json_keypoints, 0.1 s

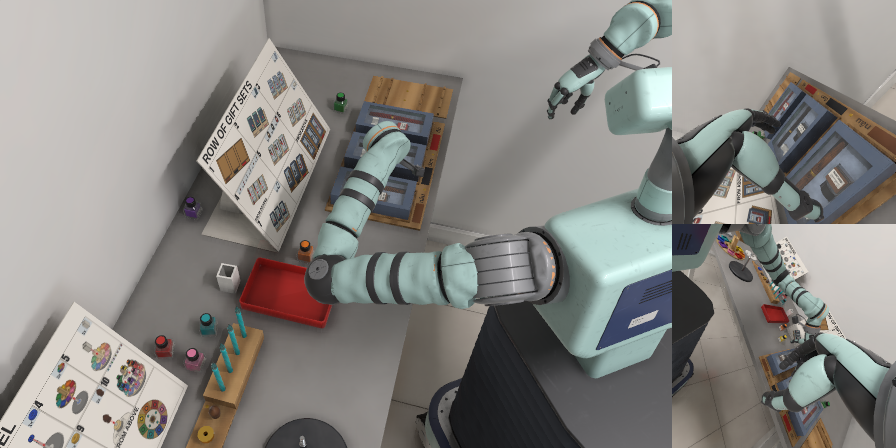R 358 -78 328, 0 0 -100, 8 100 0, 23, tips 12 15 105, 13 64 106, 5 36 62. L 511 219 136, 13 7 -99, -81 58 -7, 81, tips 13 19 99, 18 -97 99, 3 -97 101. Base. Camera -332 653 1142, 57 -21 -79, -35 -94 0
{"right": {"points": [358.5, -78.2, 448.1, 356.4, -99.2, 328.0, 360.1, -56.6, 328.1], "thumb": [12.4, 14.8, 104.7], "index": [12.6, 63.9, 105.6], "middle": [5.4, 36.4, 62.3]}, "left": {"points": [496.3, 211.5, 254.6, 470.4, 248.4, 132.6, 552.3, 190.4, 139.1], "thumb": [12.8, 18.5, 98.8], "index": [17.8, -96.8, 99.1], "middle": [3.4, -97.3, 101.1]}, "base": [0.0, 0.0, 0.000]}

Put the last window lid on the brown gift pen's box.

{"right": {"points": [358.7, -78.0, 448.0, 356.6, -99.1, 328.0, 360.3, -56.5, 328.1], "thumb": [13.1, 14.0, 104.8], "index": [13.1, 64.4, 105.6], "middle": [5.4, 36.5, 61.6]}, "left": {"points": [494.1, 208.0, 263.1, 467.9, 244.6, 141.0, 549.8, 186.6, 147.4], "thumb": [13.1, 18.3, 98.9], "index": [17.9, -96.8, 99.2], "middle": [3.4, -97.4, 101.0]}, "base": [-0.1, 0.1, 0.000]}
